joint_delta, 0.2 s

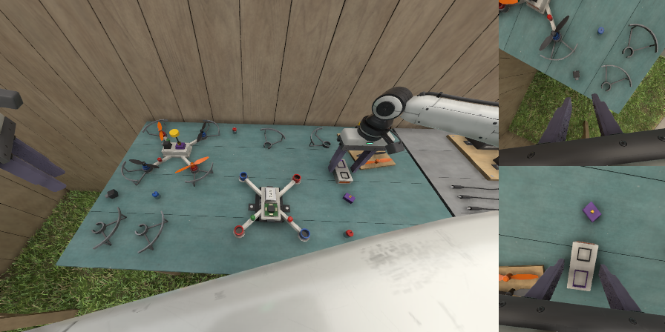R joints 72 77 -86 103 83 -78 -138, 406 -424 28, -1 0 -100, 26 97 0, 71. L joints 93 67 -87 93 92 -96 -41, 467 403 162, 0 0 -100, -92 -39 0, 42. Torso joints 354. Base. Camera 142 -17 514, 58 -14 -80, -23 -97 0

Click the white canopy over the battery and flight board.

R491497497496494513500500 B500500500
